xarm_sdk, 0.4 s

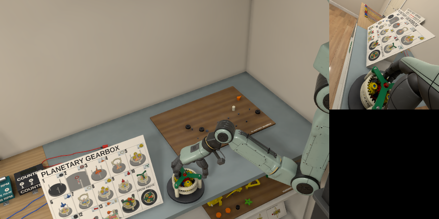R 326 379 93, 2 2 -100, 39 92 3, 87, tips 20 3 148, 30 110 149, 9 108 150, -13 52 67. Base. Camera -620 694 1271, 75 -18 -64, -30 -95 -8
arm.set_servo_cartesian([326.3, 379.1, 92.8, 178.5, 0.4, 157.0])
arm.set_gripper_position(642)
arm.move_thumb(19.5, 3.3, 148.4)
arm.move_index(30.2, 110.4, 149.4)
arm.move_middle(8.5, 108.5, 149.5)
arm.move_ring(-13.4, 51.6, 66.9)
base.move(0.0, 0.0, 0.0)

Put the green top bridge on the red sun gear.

arm.set_servo_cartesian([327.8, 380.8, 93.7, 178.5, 0.4, 157.0])
arm.set_gripper_position(669)
arm.move_thumb(19.5, 1.1, 148.4)
arm.move_index(30.1, 112.1, 149.4)
arm.move_middle(8.5, 110.4, 149.6)
arm.move_ring(-13.4, 51.6, 66.8)
base.move(0.1, 0.0, 0.0)
